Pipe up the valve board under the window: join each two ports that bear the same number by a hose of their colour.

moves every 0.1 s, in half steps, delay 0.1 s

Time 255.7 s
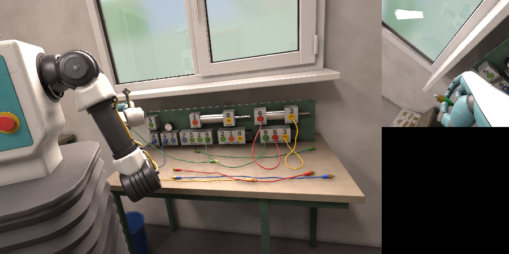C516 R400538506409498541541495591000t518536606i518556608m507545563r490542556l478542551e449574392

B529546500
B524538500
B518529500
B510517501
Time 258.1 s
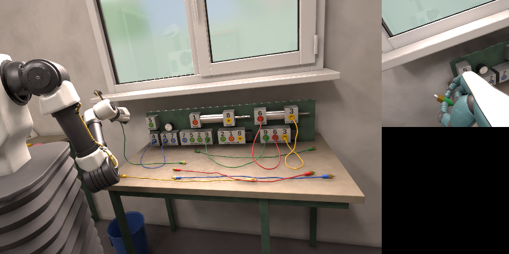C516 R396560527449561560574496567000t518536606i518556608m507545563r490542556l478542551e412577414

R565552533469554479500
R557552529469554479500
R551552524469554479500
R543550520469554475500
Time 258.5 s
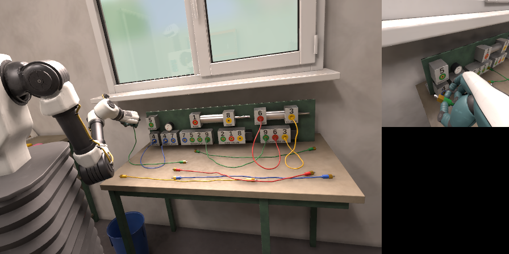C516 R409570533477577559591495542000t518536606i518556608m507545563r490542556l478542551e403576427

R539548516471554473500
R532540511471552469500
R528532509474550465500
R522516511478548461500
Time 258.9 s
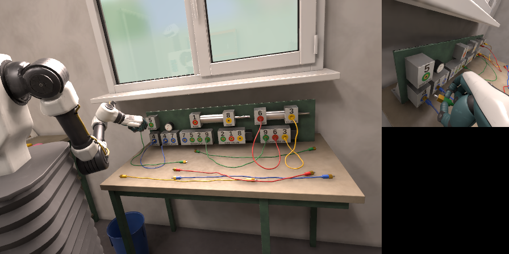C516 R421582536514590541598482505000t518536606i518556608m507545563r490542556l478542551e395572440

R520502511484544459500
R513486513490534464500
R508480510495524470500
R504482506499514482500
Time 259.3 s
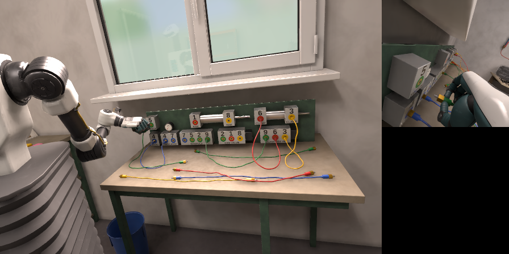C516 R426583538547586522588457481000t519536606i518556608m507545563r490542556l478542551e389565454

hold
hold
hold
hold
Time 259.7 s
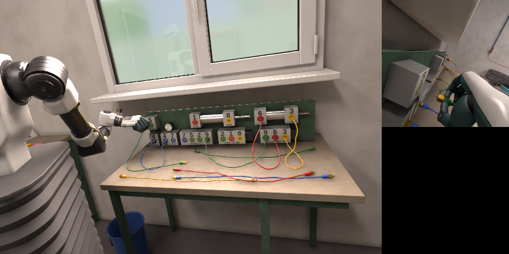C516 R427581539555582518583450476000t519536606i518556608m507545563r490542556l478542551e388563457

hold
R500496496
hold
hold
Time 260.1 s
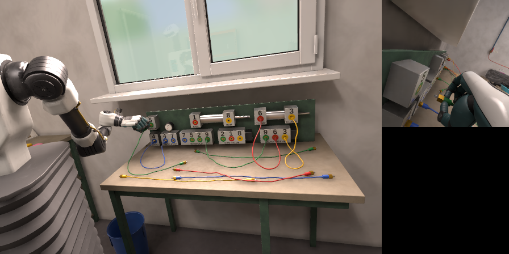C516 R427581539554582518583450476000t519536606i518556608m507545563r490542556l478542551e388563457

hold
R502496506498502500500
R503494516496502502500
R503494522494504502500
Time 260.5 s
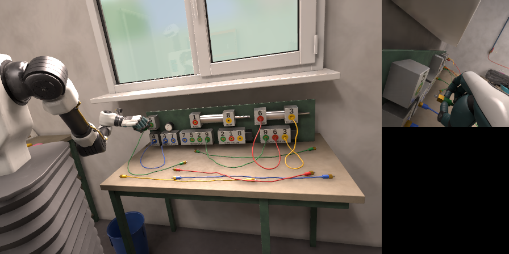C516 R427581540555582517583450476000t519536606i518556608m507545563r490542556l478542551e389563458

R503494522494504502500
R503494520494504502500
R503494520494502502500
R501494516496502502500
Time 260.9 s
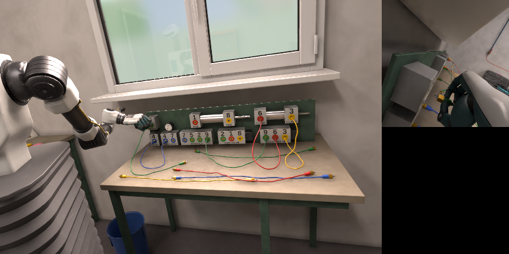C516 R428581544554583512583450476000t519536606i518556608m507545563r490542556l478542551e388558464

R501494514
R501494512
R504496510
R502496506
